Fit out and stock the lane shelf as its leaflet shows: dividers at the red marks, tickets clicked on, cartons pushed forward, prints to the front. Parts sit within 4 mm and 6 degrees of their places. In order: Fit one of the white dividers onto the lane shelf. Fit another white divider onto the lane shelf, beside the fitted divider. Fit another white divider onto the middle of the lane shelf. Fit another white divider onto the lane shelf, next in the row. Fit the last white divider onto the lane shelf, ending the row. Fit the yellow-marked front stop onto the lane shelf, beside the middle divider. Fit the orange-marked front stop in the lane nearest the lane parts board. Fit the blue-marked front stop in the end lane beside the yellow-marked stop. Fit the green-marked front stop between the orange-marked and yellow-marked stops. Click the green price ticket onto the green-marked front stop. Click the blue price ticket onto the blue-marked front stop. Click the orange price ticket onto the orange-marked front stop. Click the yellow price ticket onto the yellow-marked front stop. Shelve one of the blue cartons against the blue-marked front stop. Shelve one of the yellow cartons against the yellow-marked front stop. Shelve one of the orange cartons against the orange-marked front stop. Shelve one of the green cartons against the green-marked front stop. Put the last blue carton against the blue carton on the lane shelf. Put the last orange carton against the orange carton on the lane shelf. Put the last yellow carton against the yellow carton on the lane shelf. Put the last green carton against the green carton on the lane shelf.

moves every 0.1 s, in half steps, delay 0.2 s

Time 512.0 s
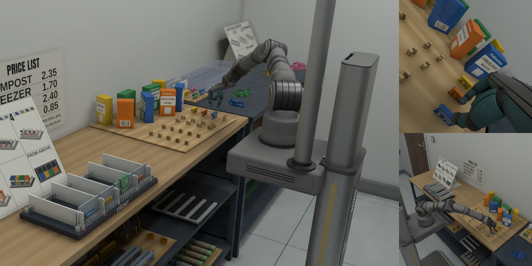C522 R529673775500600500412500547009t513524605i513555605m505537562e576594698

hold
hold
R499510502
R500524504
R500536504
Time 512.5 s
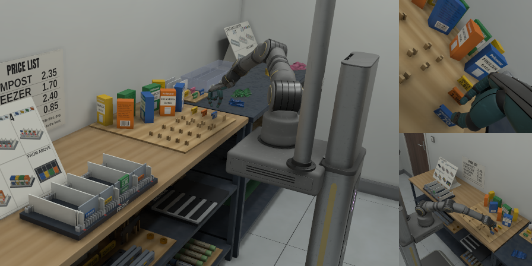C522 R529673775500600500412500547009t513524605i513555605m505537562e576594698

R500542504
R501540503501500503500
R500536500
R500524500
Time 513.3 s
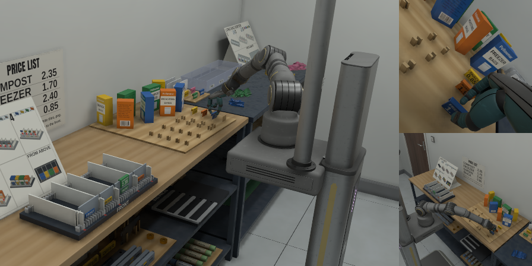C522 R529682776499600500412499547009t513524605i513555605m505537562e576601700

Rt500503500i500498500
Rt500505500i500495500
Rt500505500
Rt500505500i501495500
Rt500505500i501495500
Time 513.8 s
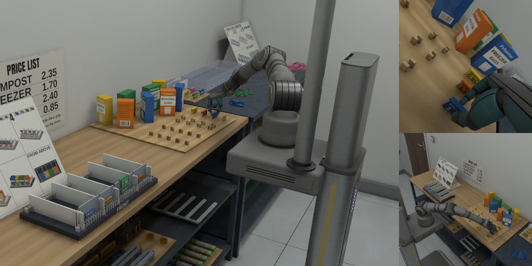C522 R529682776500600500412500547005t513527605i513552605m505537562e576601700

Rt500505500i501495500
Rt500502499i500497499
Rt500506497i501494497m500500499
R498498499t500508497i501492497m500500497
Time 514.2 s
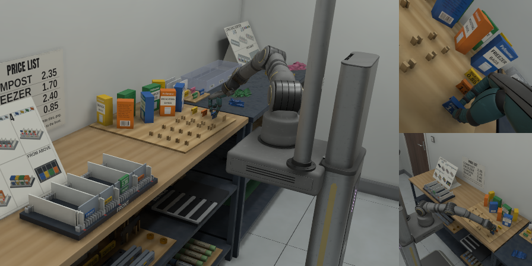C522 R529682776500600500412500547000t513530605i514549606m505537562e576601700

R500488500
R500476500t501509498m500500497
R500462500m500500497
R500452500
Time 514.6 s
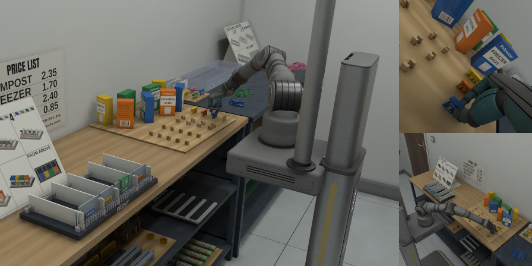C522 R529682776500600500412500547000t513530604i513548605m506537559e576600700

R498452499
R498458499t501508497m500500498
R498472499
hold
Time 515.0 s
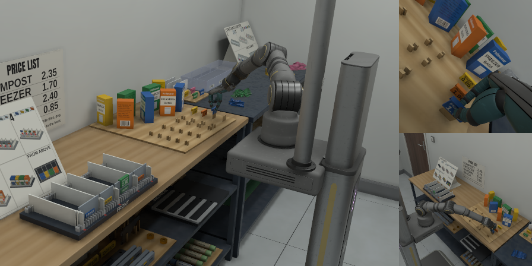C522 R529675776500600500412500547000t513531605i513548606m506537557e576596698

Rm500500498
hold
hold
Rm500501498 B500501500
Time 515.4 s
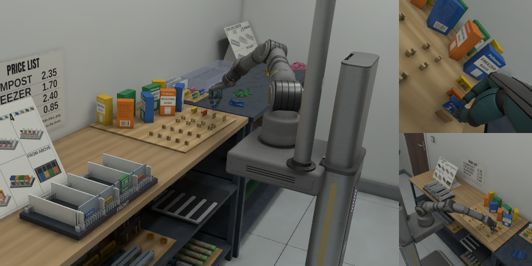C522 R529672776500600500412500547000t513531604i513548606m506537555e576595698

B498508500
B493522500
B489537500
B486548500
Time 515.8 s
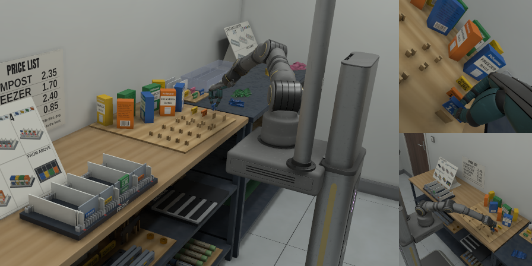C522 R529673775499600499412500547000t513531604i513548606m506538553e575595694

B484553501
B484553501
B487546500
B490534500
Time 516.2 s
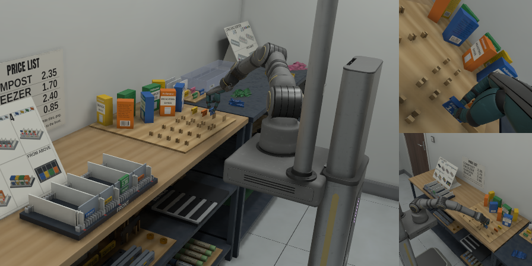C522 R525672753500600500412500547000t513531604i513548606m506538553e571595672

B494518500
hold
hold
hold
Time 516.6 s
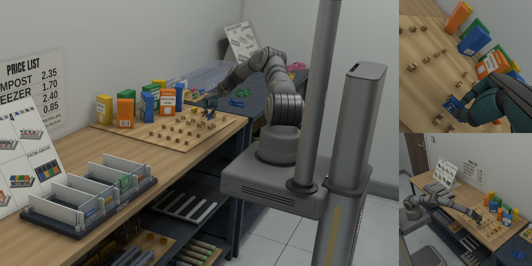C522 R523672740500600500412499547000t513531604i513548606m506538553e570595663

hold
hold
hold
R488496493498500499500
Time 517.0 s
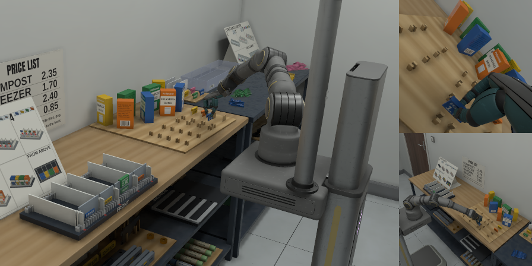C522 R523672741500600500412500547000t513531604i513548606m506538553e570595663

R475494483496498498500
R452488469495498496500
R436484457493496495500
R419480446491496492500
